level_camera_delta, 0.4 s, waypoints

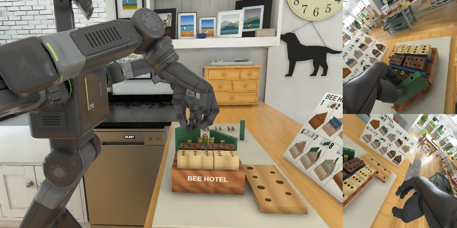R 47 140 509, 0 100 0, 100 0 -6, 28, tips 15 25 125, 23 68 125, 6 68 126, -10 40 66, -21 39 60. L 58 242 824, -3 100 -3, -68 0 74, 8, tips 16 -35 126, 21 -59 127, 5 -58 126, -10 -40 66, -21 -39 60. Base. Camera 404, -1 23 97, 100 2 0

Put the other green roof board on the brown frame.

R500500500500500500501t500500500m499500500r501500500l500500500 L500504501499500500492t501469487i499514496m500516491r500500500l500501500 B500500500
